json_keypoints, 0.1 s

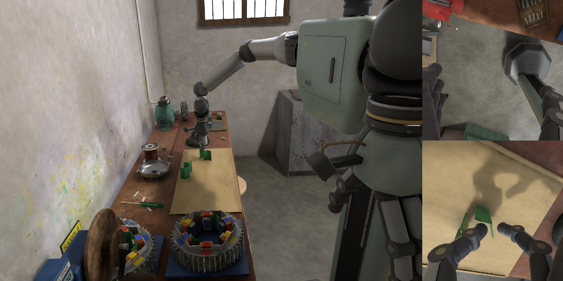R 391 -639 71, 4 -12 -99, 29 -95 13, 12, tips 0 -16 145, 23 100 131, 0 14 146, -23 101 131. L 303 449 400, 0 0 -100, 0 -100 0, 126, tips 0 76 145, 23 -74 147, 0 -74 147, -23 -74 147. Base. Camera 529 684 649, -13 -92 -38, -99 16 -4
{"right": {"points": [386.6, -624.1, 190.0, 386.4, -623.3, 68.9, 395.8, -653.9, 73.0], "thumb": [0.0, -16.0, 145.1], "index": [23.0, 100.5, 131.1], "middle": [0.0, 14.0, 146.4], "ring": [-23.0, 101.0, 130.7]}, "left": {"points": [303.1, 449.0, 520.2, 302.9, 375.9, 400.3, 302.8, 522.0, 400.2], "thumb": [0.0, 75.7, 144.9], "index": [23.0, -74.1, 146.5], "middle": [0.0, -74.1, 146.5], "ring": [-23.0, -74.1, 146.5]}, "base": [0.0, 0.0, 0.000]}

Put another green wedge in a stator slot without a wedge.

{"right": {"points": [386.1, -623.2, 186.9, 385.9, -622.4, 65.8, 395.2, -653.1, 69.9], "thumb": [0.0, -16.3, 144.7], "index": [23.0, 103.2, 128.5], "middle": [0.0, 14.1, 146.4], "ring": [-23.0, 102.7, 129.1]}, "left": {"points": [302.7, 449.0, 520.4, 302.6, 375.8, 400.4, 302.5, 521.9, 400.3]}, "base": [-0.1, -0.1, 0.000]}
